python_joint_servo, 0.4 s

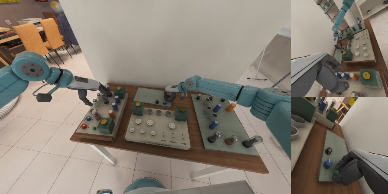R joints 78 43 -91 75 87 -36 -11, 594 -222 32, -1 0 -100, 76 65 0, 17, tips 15 30 124, 21 62 126, 4 63 125. L joints 70 53 -53 114 88 -74 -11, 460 175 215, 1 1 -100, -43 90 0, 45, tips 15 -17 124, 21 -77 125, 4 -77 125. Torso joints 314. Base. Head -6 47. Camera 145 -9 550, 68 -7 -73, -11 -99 0
right.servo_j([1.356, 0.750, -1.588, 1.309, 1.513, -0.636, -0.187])
right.gripper.move(0.017)
right.move_thumb(0.015, 0.030, 0.124)
right.move_index(0.021, 0.062, 0.126)
right.move_middle(0.004, 0.063, 0.125)
left.servo_j([1.224, 0.932, -0.919, 1.982, 1.530, -1.284, -0.191])
left.gripper.move(0.045)
left.move_thumb(0.015, -0.017, 0.124)
left.move_index(0.021, -0.077, 0.125)
left.move_middle(0.004, -0.077, 0.125)
torso.move(0.314)
base.move(0.000, 0.000, 0.000)
head.move(-0.108, 0.812)

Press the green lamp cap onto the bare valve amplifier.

right.servo_j([1.353, 0.747, -1.591, 1.310, 1.502, -0.630, -0.176])
right.gripper.move(0.005)
right.move_thumb(0.015, 0.033, 0.124)
right.move_index(0.021, 0.054, 0.126)
right.move_middle(0.004, 0.055, 0.125)
left.move_thumb(0.016, -0.017, 0.124)
